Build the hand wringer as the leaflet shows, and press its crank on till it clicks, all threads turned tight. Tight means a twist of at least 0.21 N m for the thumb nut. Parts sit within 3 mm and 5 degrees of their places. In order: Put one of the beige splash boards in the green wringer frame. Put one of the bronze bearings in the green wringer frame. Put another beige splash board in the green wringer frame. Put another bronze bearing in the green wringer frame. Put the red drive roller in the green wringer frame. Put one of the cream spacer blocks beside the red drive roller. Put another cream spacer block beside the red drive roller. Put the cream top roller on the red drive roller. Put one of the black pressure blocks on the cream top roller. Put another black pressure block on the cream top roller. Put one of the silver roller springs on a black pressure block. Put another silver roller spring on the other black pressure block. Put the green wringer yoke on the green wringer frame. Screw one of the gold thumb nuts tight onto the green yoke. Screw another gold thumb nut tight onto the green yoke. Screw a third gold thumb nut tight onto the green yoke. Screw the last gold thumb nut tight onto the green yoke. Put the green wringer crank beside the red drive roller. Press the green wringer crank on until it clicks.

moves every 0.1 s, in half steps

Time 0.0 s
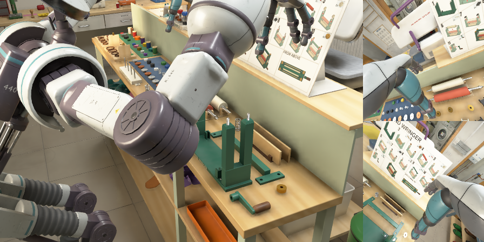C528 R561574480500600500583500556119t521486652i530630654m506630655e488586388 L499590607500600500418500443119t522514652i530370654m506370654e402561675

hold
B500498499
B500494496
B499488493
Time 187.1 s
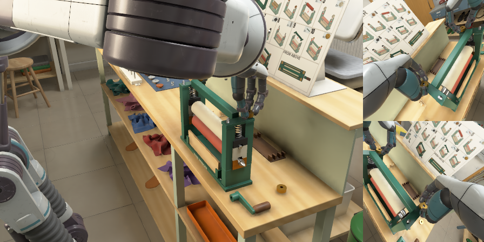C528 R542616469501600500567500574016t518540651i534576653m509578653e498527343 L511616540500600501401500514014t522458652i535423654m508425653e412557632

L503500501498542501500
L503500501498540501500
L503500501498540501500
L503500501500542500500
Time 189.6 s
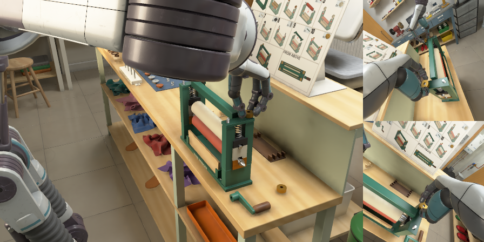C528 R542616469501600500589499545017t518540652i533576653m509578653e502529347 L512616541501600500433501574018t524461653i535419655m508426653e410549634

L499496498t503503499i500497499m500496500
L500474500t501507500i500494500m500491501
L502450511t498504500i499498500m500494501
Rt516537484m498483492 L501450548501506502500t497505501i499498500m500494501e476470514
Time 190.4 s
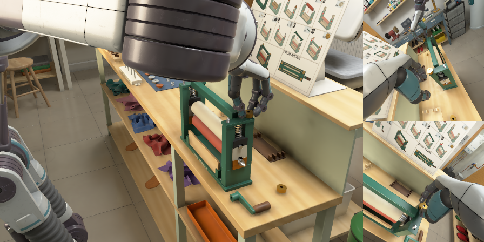C528 R541616469501600500589499545017t519540652i533576653m508578653e502529347 L509613559501600500445500583039t522472653i534411655m509412654e401546637

L474604559500538500500e485542497
L475618540501536502500e498548492
L476620535501534502500e505548488
L474620531503534501500e508550486
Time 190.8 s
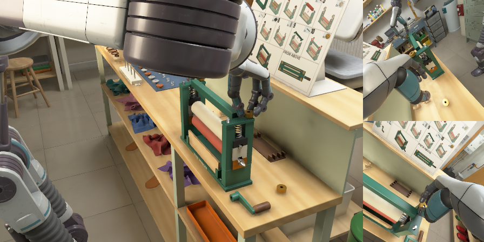C528 R542616470501600500589499546015t525541652i533576653m508577653e502528347 L504635569501600500468501595040t522472653i534411655m509412654e399555636

L473620532503534501500e511550484
Rt509535484i498485494 L478612529503532501500e514546485
L482600525500526500500e516540484
L489578516500516500500
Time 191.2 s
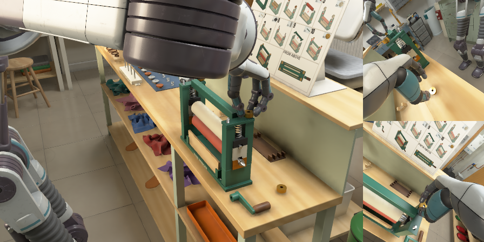C528 R542616470501600500589499546015t525541652i533576653m508577653e502528347 L499655575501600500488500599040t522472653i534411655m509412654e401565633

L495554507
Rt508535485 L500526500503502501500
L500510500
hold
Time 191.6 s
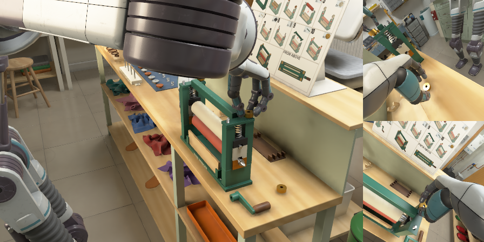C528 R542616470501600500589499546015t525541652i533575653m508577653e502528347 L498665576500600501493499600040t522472653i534411655m509412654e403568631

Rt507535485 L500502500500500500500
hold
Rt505527490i498489496m500488495
R503502501500502500500t502509497i499496499m500496498 L502508499
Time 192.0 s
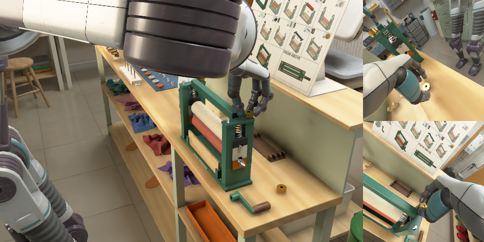C528 R541616470501600500589499545015t524541652i533575653m508577653e502528347 L498665576500600501493499600040t522472653i534411655m509412654e402568631

R501500502500500500500t501500500i500501500m499500500 L502518499t499498500i500503500m500501501
Rt501500500m500501500 L502522499t500497499i500502499m499500500
Rt501500500i500501500 L500520500t500493499i499503499m500502499
Rt501500500i500501500m500501500 L500516500t500497500i500503500m500503500
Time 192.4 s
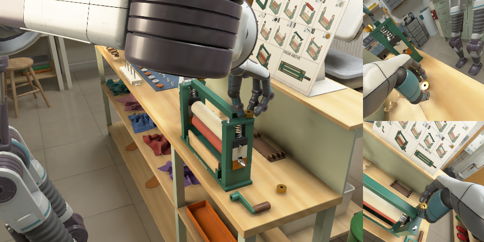C528 R542616470501600500589499546020t524538652i533577653m508579653e502528347 L498669576500600501493499600035t522469653i534414654m509413654e403570631

R501496502500500500500t501499500i500502500m500502500 L500514500t500496501i500505501m500506501
R504474500500496500500t501493500i500508500m500507500 L501508502t500494501i500508501m500509501
R513454499500490500500t500488500i500510501m501510501 Lt500496500i500505500m500505500
R535458493500472500500t498489500m501507501 Lt500495500i500506500m500506500
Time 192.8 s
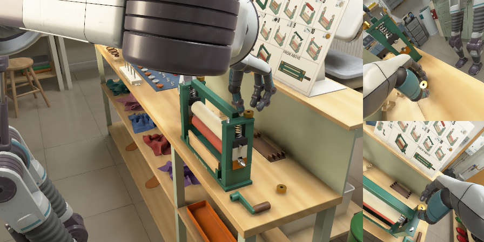C528 R543611470501600500587499549033t524532652i533584654m508585654e501527346 L498671576500600501493499600022t522464654i534421655m509421655e403571630

R558482489498454501500t498495501 Lt500498499i500503499m500501499
R573510483501444502500e493486495 L499502498t500494499i499504499m500503499
R577534481501444502500e503484505 Lt501491497i499505498m500503498
R563568477502450499500t499501500e513496513 Lt501490498
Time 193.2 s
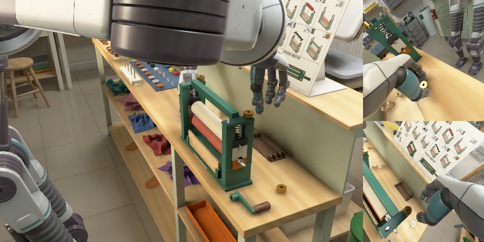C528 R555611467500600499565501576041t522527653i533588654m509589654e499524345 L498671576500600501493499600020t521463653i534422655m509423654e403571630

R543600475502458499500e518514519 Li499506499m500504499
R526622473500464500500e522530522 Lt501491498
R522618473502466499500e522536526 Lt501490498m500504499
R517624474500468500500e523548528 Lt501490497i499507498
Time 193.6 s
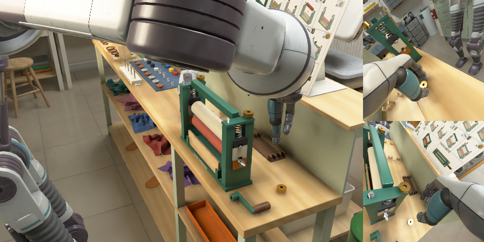C528 R562633462500600499541501591041t521527653i533588654m509589654e504528350 L498671576500600501493499600019t521462653i534422655m509423654e403571630

R518622475502468499500e520562526
R515618478500472500500e517572525
R511604480502476499500e510570522
R507578489501484497500e506554518
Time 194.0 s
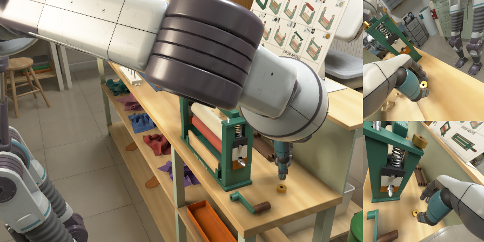C528 R566657457500600500523500597041t521527653i533588654m509589654e507542355 L498671576500600501493499600019t521462653i534423655m509423654e403572630

R503556494499492498500e505536513
R501530497e503518510
Re502506503
hold
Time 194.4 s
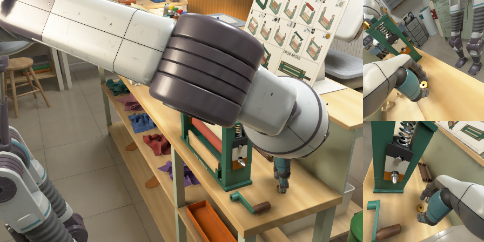C528 R566664456501600500519500598041t521527653i533588654m509589654e508546357 L498670576500600501493499600019t521462653i534423655m509424654e403571630

hold
hold
hold
L502498499
